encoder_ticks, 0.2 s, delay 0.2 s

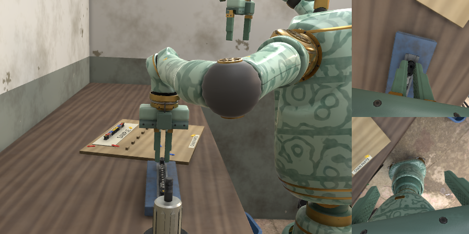R joints 142 33 -94 106 -93 120 -146, 394 -118 1172, 0 0 -100, 0 -100 0, 110. L joints 127 103 -122 139 117 -110 23, 300 400 900, 0 0 -100, -77 -64 0, 11. Torso joints 266. Camera -229 1091 1205, 57 -79 -23, -81 -59 5
3659,2420,974,3258,991,3416,384,110,3493,3216,663,3624,3382,796,2307,11,266

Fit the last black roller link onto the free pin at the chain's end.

3659,2420,974,3258,991,3416,384,110,3485,3215,644,3619,3350,824,2292,8,266
